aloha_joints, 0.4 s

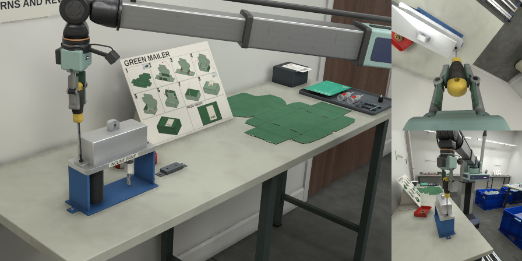R joints 39 96 275 275 0 -96 20, 831 -632 1076, 0 0 -100, 85 52 0, 31. Torso joints 704. Camera 1678 520 1581, -69 -62 -38, -68 73 5
[0.681, 1.679, 0.275, 0.275, 0.003, -1.679, 0.340, 0.32, 0.704]

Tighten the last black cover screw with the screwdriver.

[0.678, 1.680, 0.275, 0.275, 0.002, -1.683, -0.778, 0.29, 0.704]
